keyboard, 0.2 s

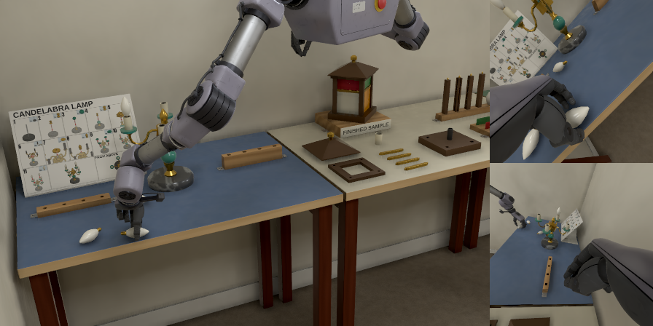R 186 455 2028, -5 94 -33, -100 -5 1, 0, tips 15 41 124, 21 52 125, 5 49 125, -12 41 60, -27 39 55. L -354 808 1409, -9 100 -2, 20 0 -98, 49, tips 15 -15 124, 23 -79 125, 5 -79 125, -11 -40 66, -27 -38 59. Base. Camera 831, -2 40 92, 100 5 0

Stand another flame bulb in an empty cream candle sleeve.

L> f1 w1
